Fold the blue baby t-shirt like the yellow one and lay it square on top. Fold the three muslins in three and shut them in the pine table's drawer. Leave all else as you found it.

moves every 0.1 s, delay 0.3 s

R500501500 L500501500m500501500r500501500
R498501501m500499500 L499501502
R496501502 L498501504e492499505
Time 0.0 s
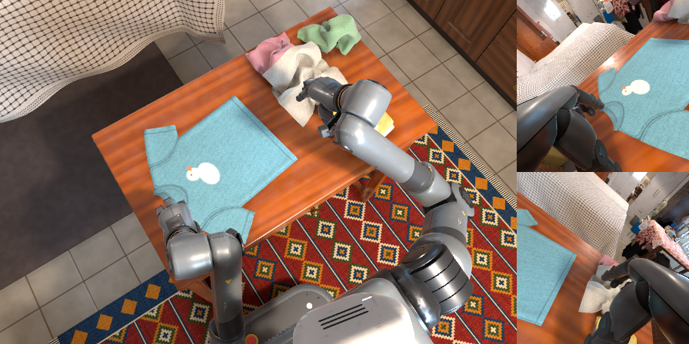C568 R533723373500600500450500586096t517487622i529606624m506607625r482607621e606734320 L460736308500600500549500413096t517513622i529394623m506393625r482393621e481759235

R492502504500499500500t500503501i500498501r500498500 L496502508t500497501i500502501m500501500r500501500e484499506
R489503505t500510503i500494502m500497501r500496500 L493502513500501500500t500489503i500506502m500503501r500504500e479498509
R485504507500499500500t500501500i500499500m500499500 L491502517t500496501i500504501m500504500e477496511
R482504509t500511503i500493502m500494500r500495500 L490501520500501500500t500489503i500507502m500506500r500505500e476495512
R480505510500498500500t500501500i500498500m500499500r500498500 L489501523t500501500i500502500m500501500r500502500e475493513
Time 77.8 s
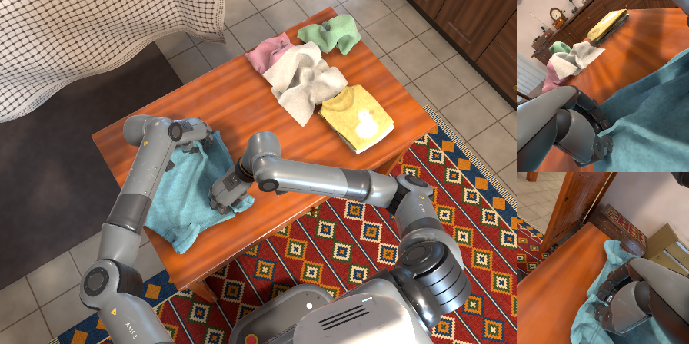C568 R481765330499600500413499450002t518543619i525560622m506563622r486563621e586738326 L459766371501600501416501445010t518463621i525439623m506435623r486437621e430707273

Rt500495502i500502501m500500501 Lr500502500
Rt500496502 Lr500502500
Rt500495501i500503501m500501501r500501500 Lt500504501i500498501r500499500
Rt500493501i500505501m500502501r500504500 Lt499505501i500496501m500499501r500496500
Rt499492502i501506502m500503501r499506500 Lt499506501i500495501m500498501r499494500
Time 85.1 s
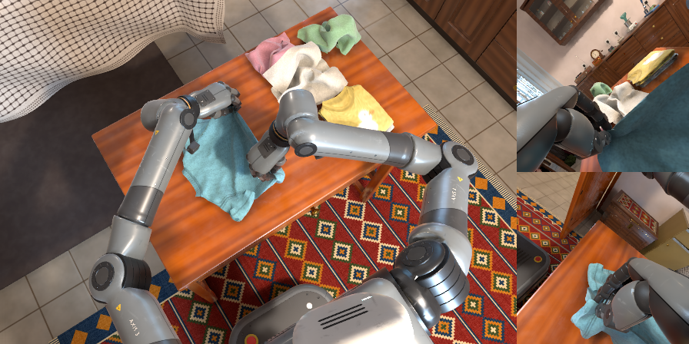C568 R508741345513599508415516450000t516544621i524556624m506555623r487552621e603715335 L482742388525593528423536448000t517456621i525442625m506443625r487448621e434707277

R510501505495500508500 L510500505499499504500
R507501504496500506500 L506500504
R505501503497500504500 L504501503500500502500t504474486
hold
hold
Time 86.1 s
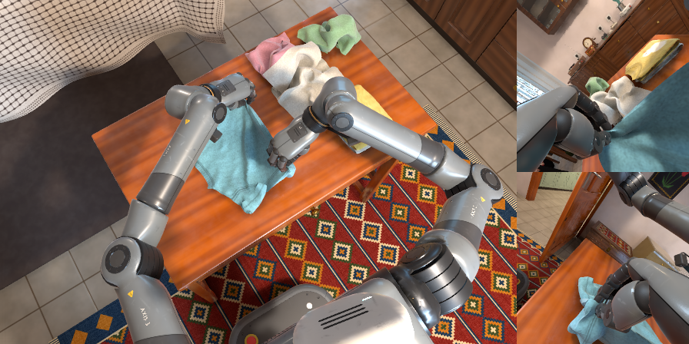C568 R515741349488599493414486451000t516544621i524556624m506556623r487552621e615720325 L490741392513596526421526445000t517456621i525442625m506443625r487448621e440702282

hold
R499503499501500499500 L499503499
R498505498502500497500 L498505499
R496507497504499494500 L497507498
R494509496505499492500 L495509497
R491512495505500491500 L492512496
R489514494505500491500 L491514494500500499500
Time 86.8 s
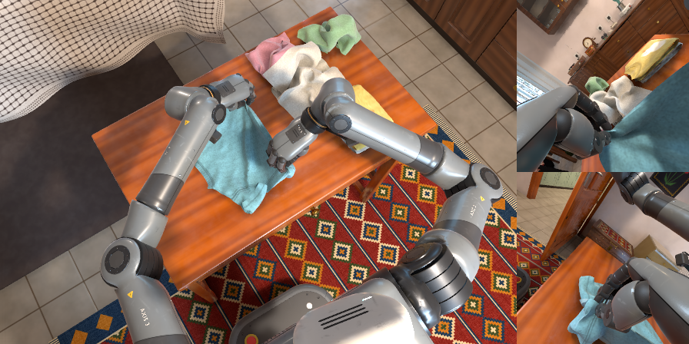C568 R515742349490599494414489451000t516544621i524556624m506556623r487552621e614719326 L490742392513596526421526445000t517456621i525442625m506443625r487448621e440703282

R488514493506500491500 L490514493500500497500
R488513492506500492500 L488515493501501495500
R488513492505500493500 L487514493502501495500
R487513492504500493500 L488514493501501496500
R487514493504500494500 L489514493500502497500
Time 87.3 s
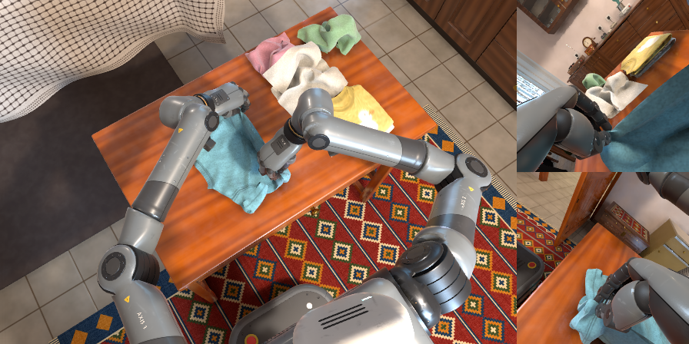C568 R511748346507600504414508450000t516544621i524556624m506555623r487552621e608718331 L486748389515595526421528445000t517456621i525442625m506443625r487448621e437707279

R488514493503500495500 L488515493499502498500
R489514493503500495500t505525487 L489515493499502498500
R489513493503500495500 L490513493499501499500e496501498
R491512494503500496500 L492511494498501499500
R493509495502500498500 L493509495
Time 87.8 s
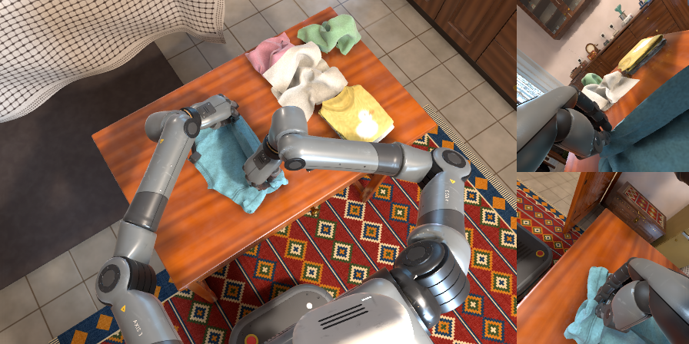C568 R504755343520597511416523451000t516544621i524556624m506556623r487552621e599720335 L479755385522594527422534447000t517456621i525442625m506443625r487448621e435713275

R495507496501500499500 L496507496499501500500
R496505498501500499500 L497505498
hold
hold
hold
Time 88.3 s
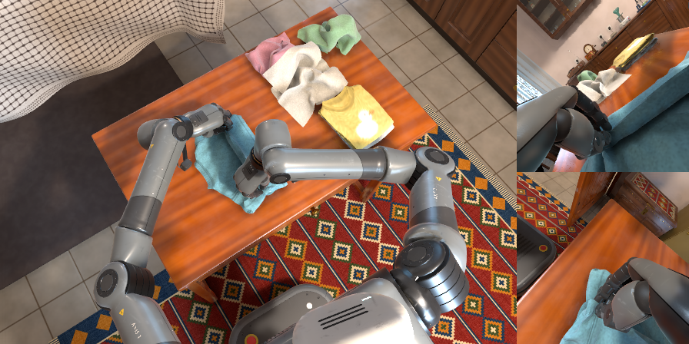C568 R500761340526595515418531452000t516544621i524556624m506556623r487552621e593722336 L475760382525594525422534448000t517456621i525442625m506443625r487448621e434714273

L500501500
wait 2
R500501500499500501500t504523489i499483493m500493497 L500501500499500500500t504476488i498519492
R501501500499500502500t503513495i499490496m500496499r500502500 L500501500499501501500t502487494i499512495m500506497r500498500
R501501500499500502500t501496501i500500499m500502500r499507500 L500501500499501501500t501504501i500502499m500499500r499493500
R500501500499500502500t500490502i500504500m500504501r499507499 L500501501499500501500t500510502i500498500m500497500r499492500
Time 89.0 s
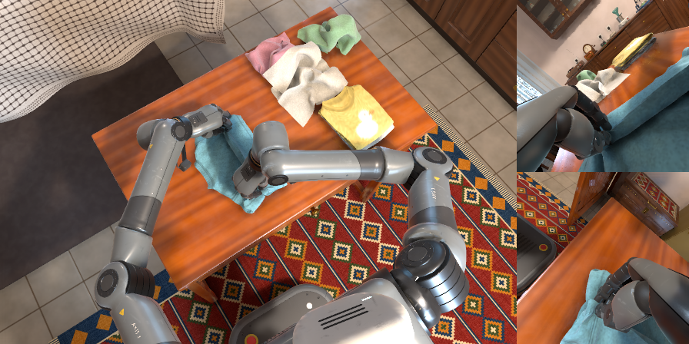C568 R499761340527595516418531452000t516544621i524556624m506556623r487552621e592722336 L475761382525594524421534448000t517456621i525442625m506443625r487448621e434714273

R500501500498500503500t501488502i500505500m500505501r499507500 L500500501498500502500t500512502i500496500m500496500r499492500
R501500500498500503500t500487502i501506501m500506501r499506500 L500500501498500502500t499513502i501494501m500495500r499494500
R501500501499500503500t500493501r500505500 L500499500498500502500t500506501i500496500
R501500501498500503500t500496500i500504500m500504500r500505500 L500500500498500502500t500504500i500496500m500496500r500496500
R501499500498501503500t500498500i500504500m500504500r500504500 L500499500498500502500m500497500r500497500
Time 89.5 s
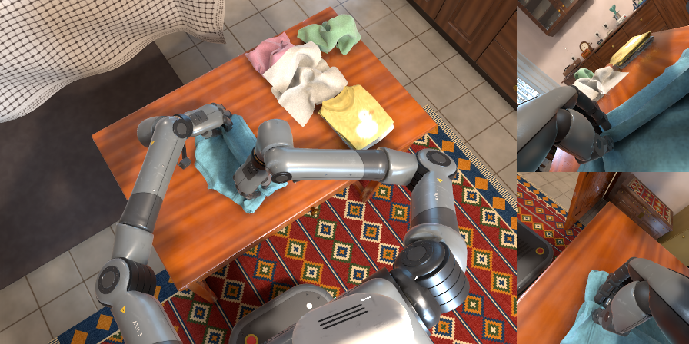C568 R499761340522597513417526451010t517534623i525560624m506560625r486560621e594723335 L475761382522595521420530448010t517466623i525439625m506440625r486439621e435713274

R501497501498501503500t500497500i500504500m500504500r500504500 L500497500497500503500t500503500i500496500m500496500r500496500
R501494501498502504500t500497500i500503500m500503500r500503500 L500494499497500503500t500503500m500497500r500497500
R502489502498504505500t500496500i500504500m500504500r500504500 L499489498497498502500t500504500i500496500m500496500r500496500
R503486503497506505500t500496500 L498485497496497502500t500504500m500497500r500497500
R503483504497507504500t500496500i500504500m500504500r500504500 L498483495496497502500t500505500i500496500m500496500r500496500
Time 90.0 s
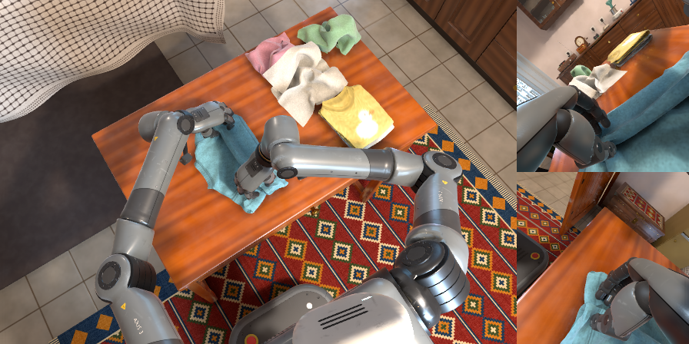C568 R500759340517598510415519451023t517527624i525567625m506567625r486567621e597723334 L475759382518597517419524447023t517473624i525433625m506434625r486433621e435710276

R503484504498507504500t500497500i500503500m500503500 L498484495496496502500m500497500r500497500
R502486504499508504500t500496500i500504500m500504500r500504500 L497485495496495502500t500504500i500496500m500496500r500496500
R503490505499509503500 L497489494497495502500m500497500r500497500
R503495505499509502500t500496500i500504500m500504500r500504500 L497495494498495502500t500503500i500496500m500496500r500496500
R502499505499510502500t500496500 L498498494498495501500t500503500i500497500m500497500r500497500
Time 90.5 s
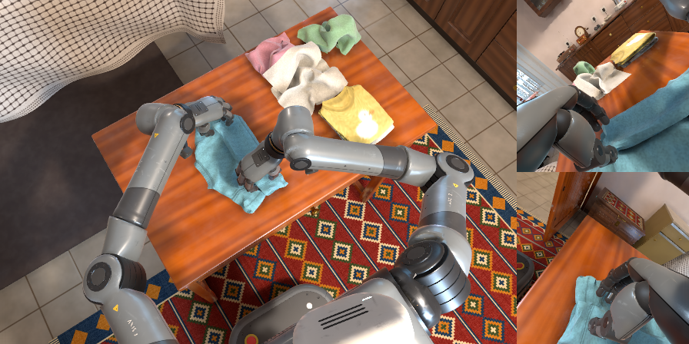C568 R501751342509600504408509462034t517522624i526572625m506572625r485572621e602722332 L473751380513599511422517440034t517479624i526428625m506428625r485428621e432706275

R502501506499511502500t500496500i500504500m500504500r500504500 L498500493498495501500t500503500i500497500m500497500r500497500e491492495
R502501507500511502500t500497500 L498502492498495502500t500504500i500497500m500497500r500497500e491493494
R502501509500512501500t500496500i500504500m500504500r500504500 L499501492498495502500
R502501509500513501500 L499501491498494502500t500503500i500497500m500497500r500497500
R501501510500514501500t500495500i500504500m500504500r500504500 L498501490498493502500
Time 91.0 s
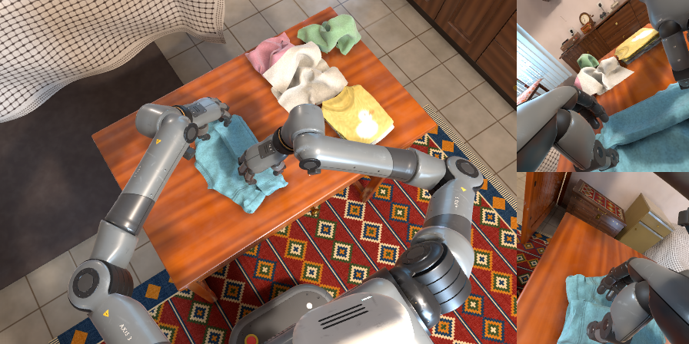C568 R502749345505600501402505480045t517516624i526577625m506578625r485578621e606722330 L471749376508599507428511432043t517483624i526423625m506423625r485423621e427702272

R501501511500515501500 L498501490498494501500t500503500i500497500m500497500r500497500
R502501511500515502500t500495500i500504500m500504500r500504500 L498501490498494501500
R501501512501516502500i500503500r500503500 L499501489498493501500t500503500i500497500m500498500r500497500
R501501512501516501500t500496500i500505500m500504500r500505500 L500501489499493501500
R501502511500516501500t500497500m500504500 L500502490499493501500t500502500i500498500m500498500r500498500
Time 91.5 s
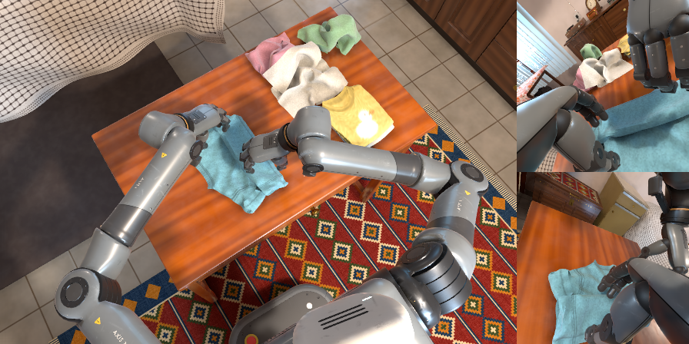C568 R503748351503600499400503507055t516511624i527582625m506583625r484583621e609722328 L470749371504600505436506424051t516487624i527419625m506419625r484419621e422701268

R500501511501516501500t500496500i500504500m500504500r500504500 L499502490498493501500
R500501511501516500500t500496500i500504500m500504500r500504500 L499501490498494501500t500502500i500498500m500497500r500498500
R500501511500515500500t501496500i500504500m500504500r500504500 L500502490499494501500m500498500e494495493
R500501511501515501500t501496500i500504500m500504500r500504500 L500502490499494501500t501502500i500498500m500498500r500498500
R500501510501515501500t500496500i500503500m500504500r500503500 L500501491499494500500
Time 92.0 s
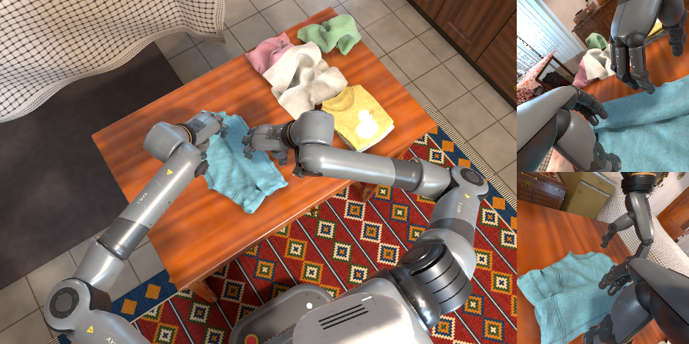C568 R503748357500600500407500537067t516505624i527588625m506589625r484589621e610725326 L470749365502600502447503415057t516490624i527417625m506416625r484416621e419700263

R499501509500514500500t500495500i500504500m500504500r500504500 L500502492499494500500t500502500i500498500m500498500r500498500
R498501509500513500500 L500503493499494500500
R498502508501512500500t500496500i500504500m500504500r500504500 L500503493499495500500t500502500i500498500m500498500r500498500
R498502507501511500500 L500503494499495500500
R498503506500510500500t500497500i500503500m500504500r500504500 L501503495500495500500t500502500
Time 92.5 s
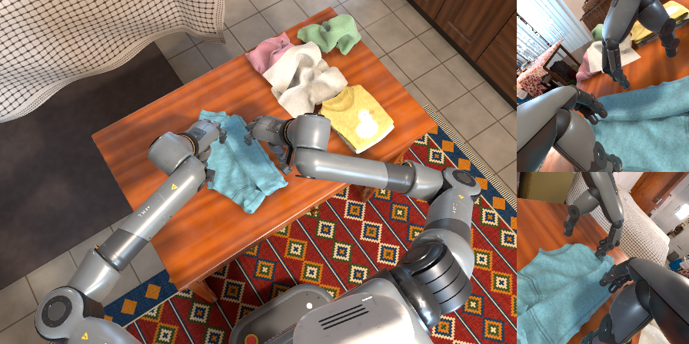C568 R503748363500600499421500561080t517498624i528595625m506595625r483595621e607727326 L470749360501600501457501410062t517492624i527414625m506414625r484414621e416700259

R498506505500510500500t500498500i500502500 L501505495500496500500i500499500m500499500r500499500
R497509504500509500500t500497500i500503500m500504500r500504500 L501508495500496500500t500502500i500499500m500499500r500499500
R497513504500509500500 L501511496500496500500i500499500m500499500r500499500
R498516504500508500500t500497499i500503499m500503499r500503500 L501513497500496500500i500499500m500499500r500499500
R498517504500507500500 L501514497500497500500i500499500m500499500r500499500
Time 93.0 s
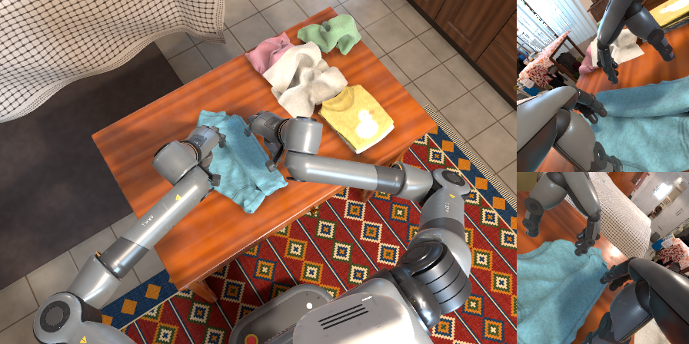C568 R502750366499600500435500576090t517494624i528600625m506600625r483600621e603730326 L470751357501600500466500406066t517494624i527412625m506412625r484412621e415701257

R498517503500506500500t500497499i500502499m500502500r500502500 L501514497500497500500t500501500i500499500m500499500r500499500
R498515503501505500500 L501512498500497500500
R499512502501504500500i500501500m500502500r500502500 L500510498
R499508501500503500500i500501500m500501500 L500507499500499501500
R500505501500502500500 L500504499
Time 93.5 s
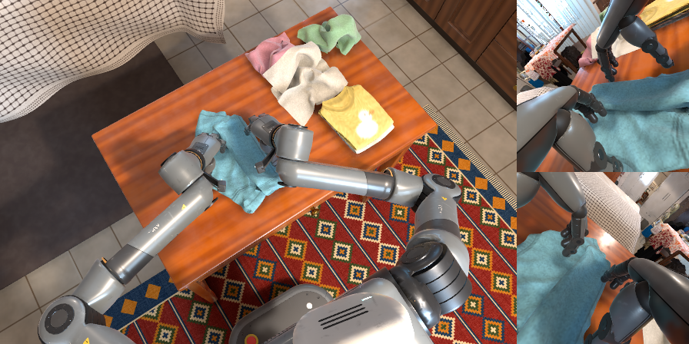C568 R501758369500600500447500585096t516490623i529603624m506604624r482604621e599734325 L470757355501600500472500404068t517496624i527411625m506411625r484411621e415705255

hold
R500502500 L500501500
hold
hold
hold
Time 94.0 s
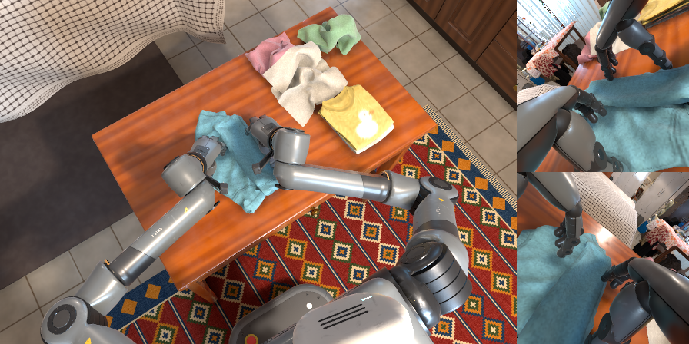C568 R500761369500600500450500587096t516489622i529604624m506605625r482605621e598735324 L470760355500600500474500404069t517496624i527411625m506410625r484410621e416707255

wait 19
R500501500500501500500 L501502501
R500502500500503500500 L501504501
R500504500500505500500 L502506502
R500505500500506500500 L502507503500499499500
R500504500499506500500 L502506502
R501503500500504500500 L502504501
R500502500500502500500 L501503501
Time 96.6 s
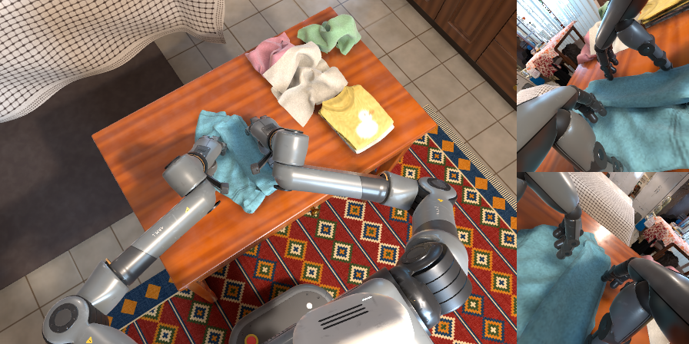C568 R500762369500600500454500589096t516489622i529604624m506605625r482605621e598736323 L471761355500600500474500404069t517496624i527411625m506410625r484410621e416708255

hold
R500501500
hold
hold
R500502500
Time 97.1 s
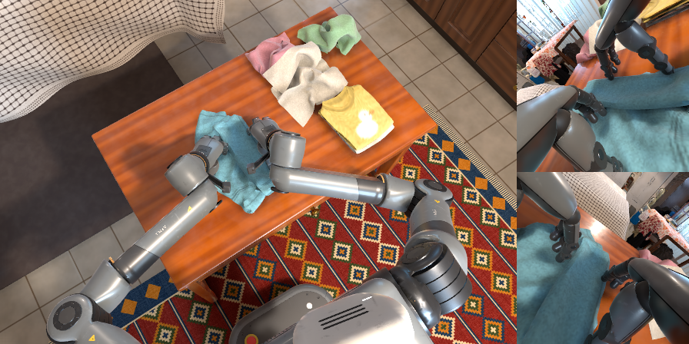C568 R500763369500600499459500591096t516489622i529604624m506605625r482605621e596737323 L471763356501600500475500403069t517496624i527411625m506410625r484410621e417709256

R500503500
R500504500
R500505500
R500505500
R500505500t501500500
R500505499
R500505500
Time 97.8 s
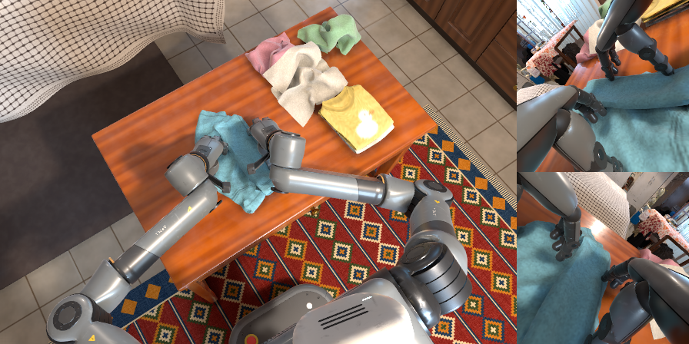C568 R500764369500600500459500591096t516489622i529604624m506605625r482605621e596737323 L471763356501600500475500403069t517496624i527411625m506410625r484410621e417709256

R500504500
R500504500
L500501500
R500505500
hold
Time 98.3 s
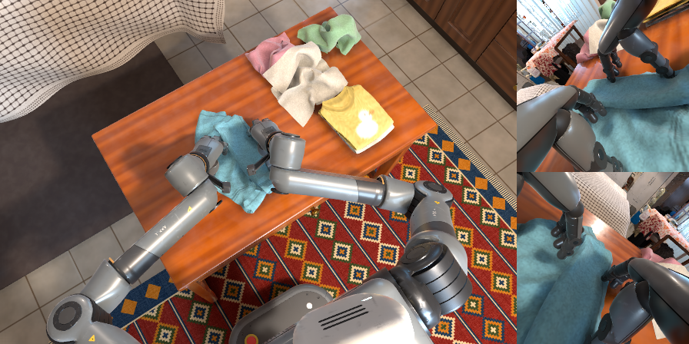C568 R500765369499600499459500591096t517489622i529605624m506605625r482605621e596738322 L471762356501600500475500403069t517496624i527411625m506410625r484410621e417709256

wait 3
Rt501501500 L500502500
L500503500
L500504500
Rt501502500i500499500
Rt501504500 L500503501
Rt501505501 L500503501
Ri500497501 L500503500
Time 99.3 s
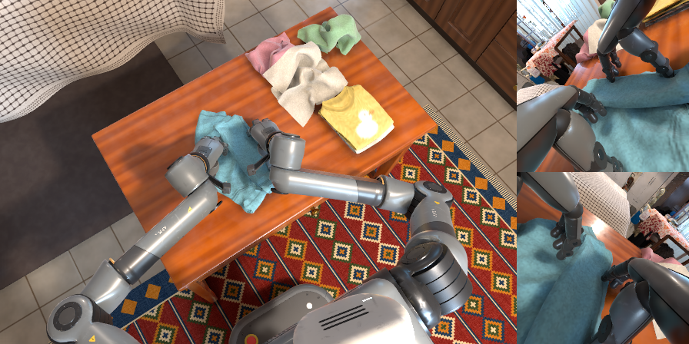C568 R500765369499600499459500591096t517488622i529605624m506605625r482605621e596738322 L472763356501600500475500403069t517496624i527411625m506410625r484410621e417709256

R501505500i500496501 L500503500
Ri499494501 L500503500
Ri499494502 L500503501
Rt501504501i499494502 L500503501
Ri499493502 L498503499
